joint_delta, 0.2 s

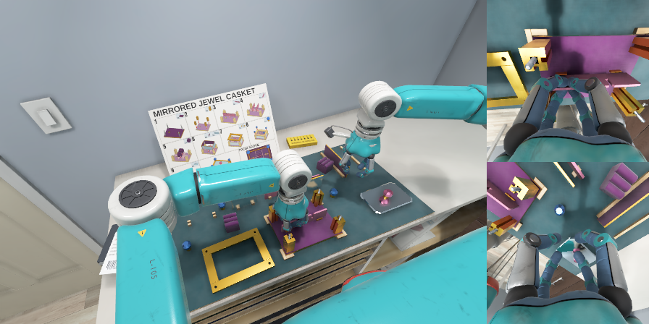R joints 80 62 -61 113 -84 95 -21, 425 -223 133, 0 1 -100, -1 -100 -1, 31, tips 0 -22 123, 23 0 123, 0 22 123, -22 0 123. L joints 92 28 -79 104 -90 79 48, 376 0 58, 0 -8 -100, 69 -72 5, 3, tips 0 8 122, 8 0 122, 0 -9 122, -9 0 123. Torso joints 364. Base. Camera 93 191 611, 71 -19 -68, -33 -94 -9

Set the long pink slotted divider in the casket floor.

R500500500500500500500499t500500500i500500500m500499500r501500500 L496499496500494497501497t500486491i479500486m500520486r522500485 B500500500
